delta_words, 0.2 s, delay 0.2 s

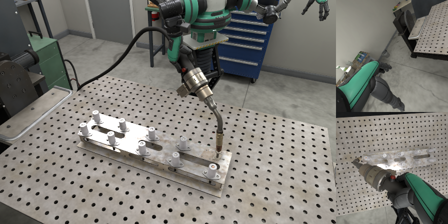R 92 445 814, 72 65 25, -59 76 -27, 6, tips 21 47 120, 18 78 124, 4 57 124, -12 61 121, -28 65 109. L 840 457 1414, 0 100 0, -51 0 86, 96, tips 15 12 123, 21 -106 124, 4 -106 125, -13 -107 122, -28 -104 102. Base. Camera 916, 0 64 77, 100 0 0

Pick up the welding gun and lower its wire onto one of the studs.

R up 6 away 1 tipnear 1 close 6t500522487i502482497m501490496r500500500l500500500 L away 3 tipaway 0 B500500500
